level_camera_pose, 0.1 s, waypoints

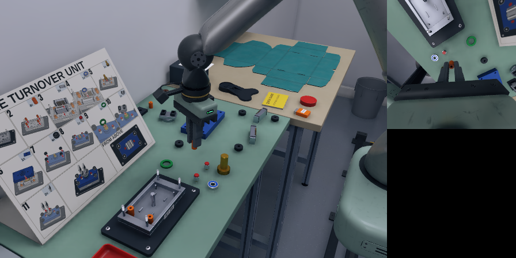R 8 497 718, 0 100 0, -58 0 81, 12. Base. Camera 1467, 1 54 84, 100 -1 0
R502624429500600500442500581012 B500500500

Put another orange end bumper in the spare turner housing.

R494623412500600500426500567000 B500499500
